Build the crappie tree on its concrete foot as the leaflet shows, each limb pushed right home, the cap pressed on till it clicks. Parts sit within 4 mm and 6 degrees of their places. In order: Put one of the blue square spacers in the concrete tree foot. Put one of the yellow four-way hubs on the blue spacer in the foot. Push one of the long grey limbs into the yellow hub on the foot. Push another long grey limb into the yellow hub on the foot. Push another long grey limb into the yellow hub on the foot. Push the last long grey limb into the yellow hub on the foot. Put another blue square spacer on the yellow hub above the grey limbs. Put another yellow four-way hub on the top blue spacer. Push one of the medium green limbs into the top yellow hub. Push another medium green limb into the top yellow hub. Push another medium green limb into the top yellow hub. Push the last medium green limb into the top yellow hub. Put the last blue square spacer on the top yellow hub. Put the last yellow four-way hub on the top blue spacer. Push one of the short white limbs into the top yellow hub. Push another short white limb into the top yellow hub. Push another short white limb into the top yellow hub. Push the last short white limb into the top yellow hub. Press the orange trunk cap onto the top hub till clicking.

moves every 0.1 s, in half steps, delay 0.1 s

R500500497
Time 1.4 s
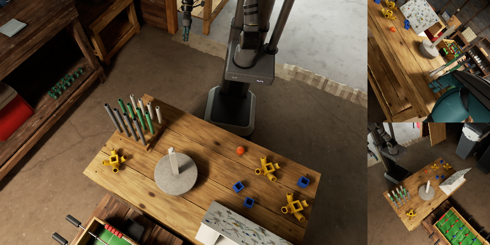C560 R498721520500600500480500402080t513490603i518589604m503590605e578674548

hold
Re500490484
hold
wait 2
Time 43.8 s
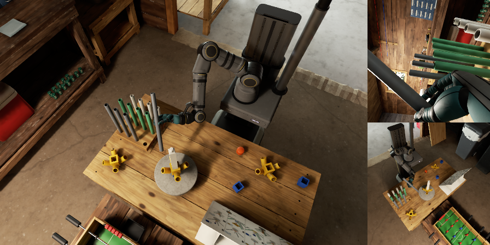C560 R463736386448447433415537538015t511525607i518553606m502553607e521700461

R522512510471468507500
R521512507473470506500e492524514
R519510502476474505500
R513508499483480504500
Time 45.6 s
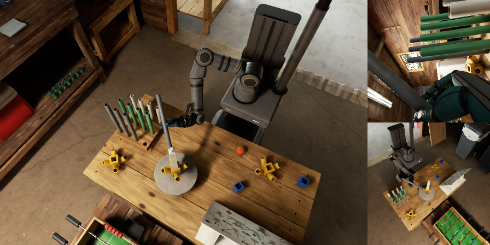C560 R470740386470425441407536503015t511525607i518553606m502553607e517711463

hold
R502502496
hold
hold
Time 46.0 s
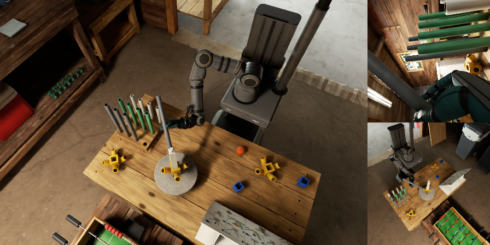C560 R470742384470425441407536503015t511525607i518553606m502553607e516713462

hold
R501506492
R505512485
R505518478
R506518476
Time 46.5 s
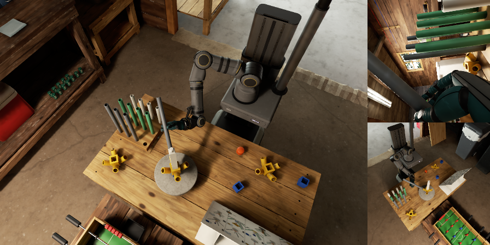C560 R471743383470425441407536503015t511525607i518553606m502553607e516714461

R505516478
R506514481e495510481
R504512486
R503510488
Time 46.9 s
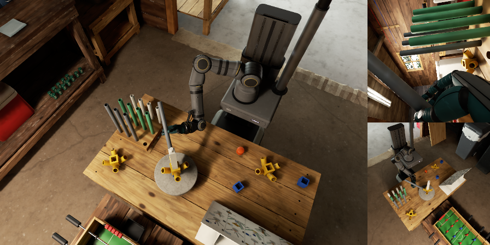C560 R472746379470425441407536503015t511525607i518553606m502553607e515717458

hold
hold
hold
Rt495487499i500510500m499510500
Rt496487499i499508500m500509499
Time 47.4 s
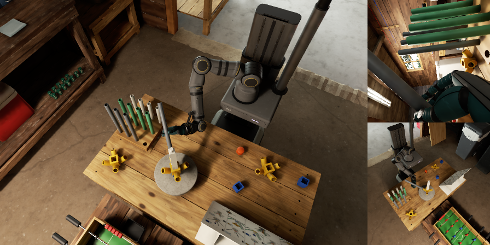C560 R472747378470425441407535503015t512525607i519553606m502553607e514718457

Rt497487498i499507499
Rt497486497i500509499m501509499
Rt498495498i500505499m501505499
Rt498501499i500503500m501502500
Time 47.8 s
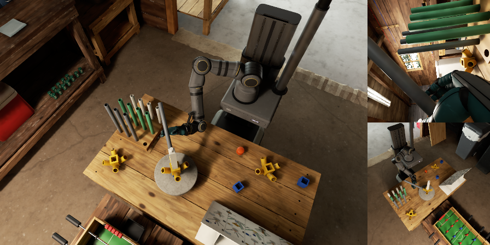C560 R472747378470425441407536503041t508510605i518563605m502564606e514718456

Rt499505500m501500500
Rt500505500
hold
Rt500502500
hold
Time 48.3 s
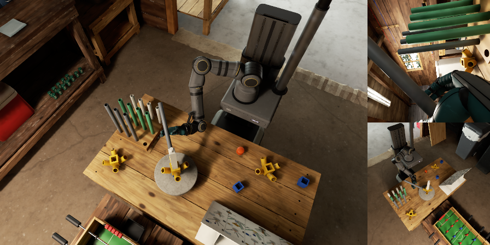C560 R472747378470425441407536503038t506513604i518564606m503565606e514718457

hold
R507516514
R514532528
R519530547500502500500
R520510559e505492533
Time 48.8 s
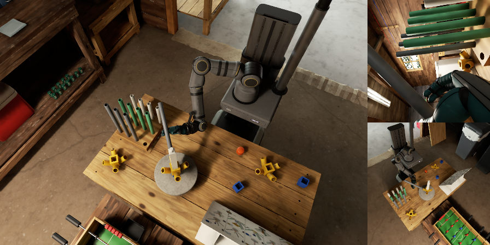C560 R473750380470425441407536503037t506515604i518564606m503565606e514720457

R525476574497504501500e514462543
R528448582497506503500e524450565
R529422574497506503500e536444579
R529406558496504505500e544446585
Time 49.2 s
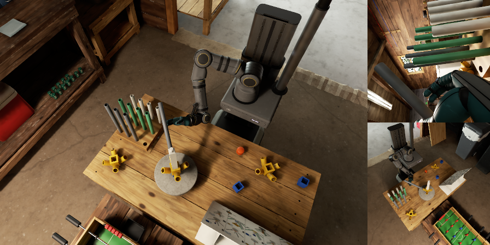C560 R478746394468425442407535505037t506515604i518564606m504565606e516715465

R530392532494502504500e548444571
R525386507496502505500
R520382485496500505500
R515384470
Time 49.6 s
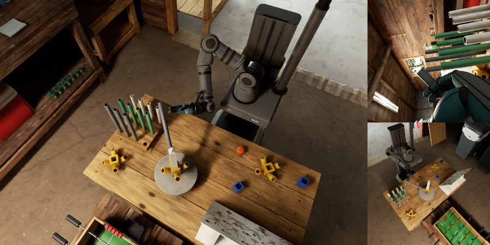C560 R483727399469423445406534506037t506515604i518564606m504565606e525704478

R509386460e539440500
R504386456499498502500e539444495
R499386452e536450492
R494388454500498500500e534458493
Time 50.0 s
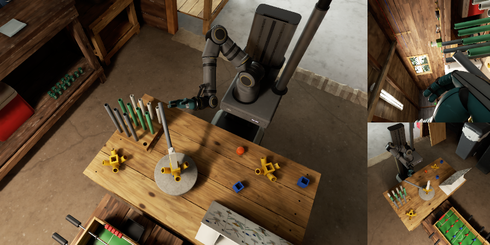C560 R485706393470422445406532505037t506515604i518564606m504565606e532693479

R489386456500496500500
R483386460501496498500
R478384466503496499500
R474384474503498497500
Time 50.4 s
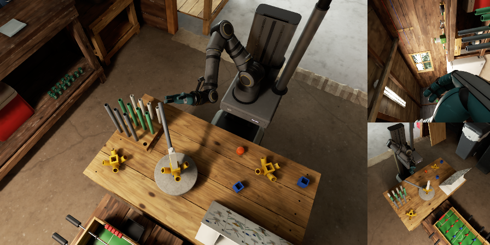C560 R482685385471422444406533503037t506515604i518564606m504565606e538687478

R471388485506498496500
R469396495
R471412502504498495500
R476432505503498497500
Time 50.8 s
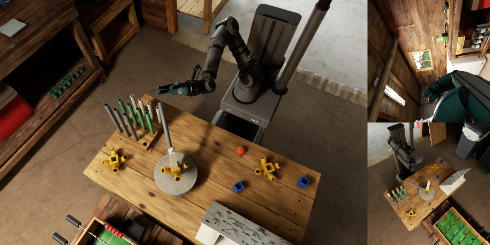C560 R478668382470424442406535503037t506515604i518564606m504565606e543682478

R485460504
hold
hold
hold
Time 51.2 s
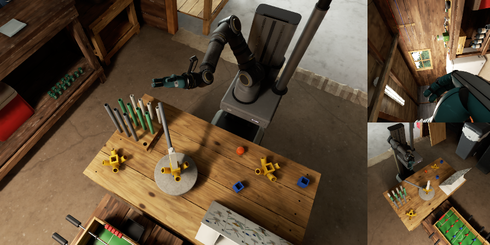C560 R475659383470425441407536503037t506515604i518564606m504565606e546681479

hold
hold
R499502497
R497502497
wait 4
B500496500
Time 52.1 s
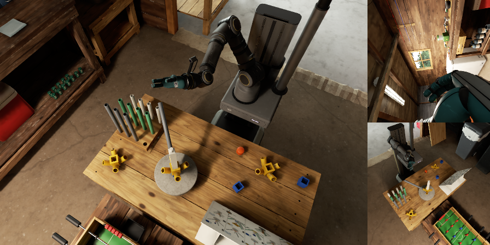C560 R474659383470425441407536503037t506515604i518564606m504565606e546681479

B500490500
B499482500
B499474500
B499467500
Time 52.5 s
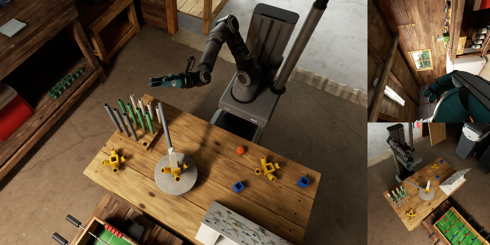C560 R471659385470425441407536503037t506515604i518564606m504565606e542681481

B499460500
B498454500
B498448500
B498443500
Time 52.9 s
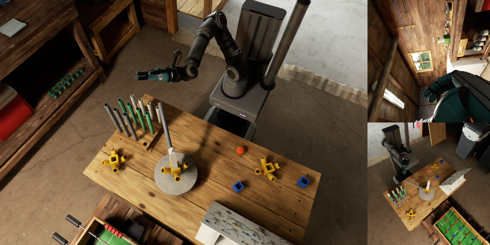C560 R457659394470425441407536503037t506515604i518564606m504565606e528681489

B498439500
B497435500
B497432499
B497430499
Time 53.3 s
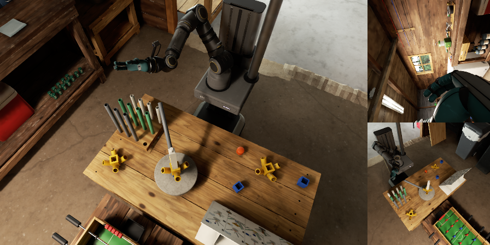C560 R434659407470425441407536503037t506515604i518564606m504565606e506681503

B498428500
B498427500
B497428500
R500500500 B497430500
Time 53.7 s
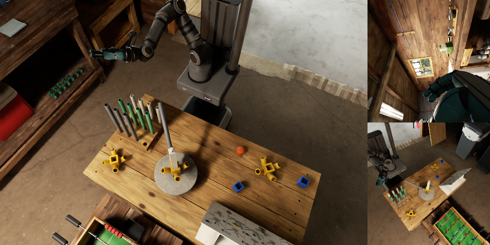C560 R408659424470425441407536503037t506515604i518564606m504565606e479681519

B498431500
B498434500
B497437500
B497442500
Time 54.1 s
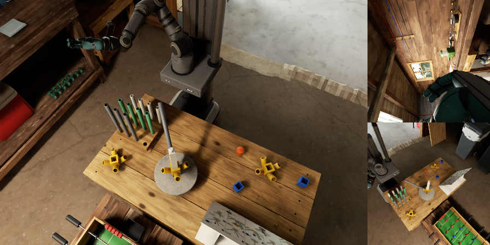C560 R382659439470425441407536503037t506515604i518564606m504565606e454681535

B498447500
B499452500
B499458500
B499465500
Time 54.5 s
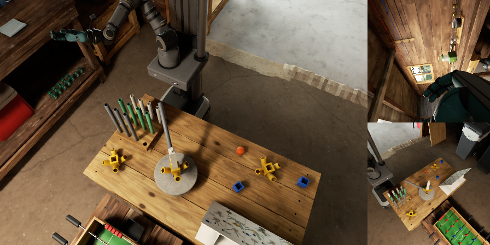C560 R362659452470425441407536503037t506515604i518564606m504565606e434681547

B499472500
B499479500
B499486500
hold
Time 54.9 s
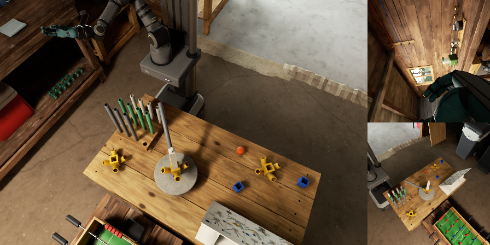C560 R351659458470425441407536503037t506515604i518564606m504565606e423681554

B500498503
B500496509
B500492516
B500488522
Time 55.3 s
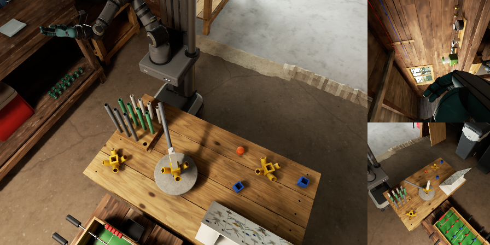C560 R351659458471425440407535502037t506515604i518564606m504565606e421681554

B500485529
B501482536
B501478543
B501475548
